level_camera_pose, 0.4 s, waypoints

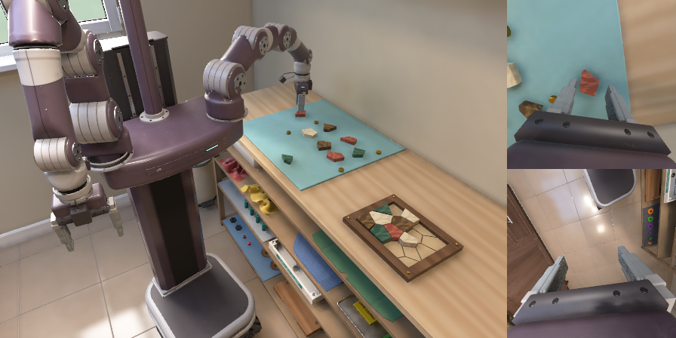R -366 577 526, 0 100 0, 92 0 39, 94. L 194 728 1433, 0 100 0, -2 0 100, 55. Base. Camera 1645, -1 60 80, 100 2 0
R409644381500600500592500539094 L548682608500600500498500600055 B500500500

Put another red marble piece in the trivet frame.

L549684607
